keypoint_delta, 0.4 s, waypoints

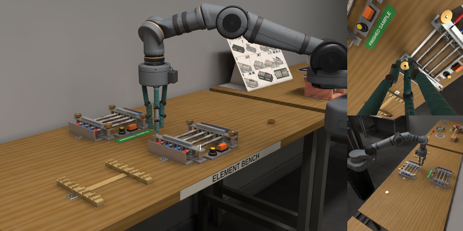R -61 411 1257, 0 100 0, 79 0 62, 25. Base. Camera 487, 0 29 96, 100 1 0

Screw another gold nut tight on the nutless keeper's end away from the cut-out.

R500508502518500514481500485
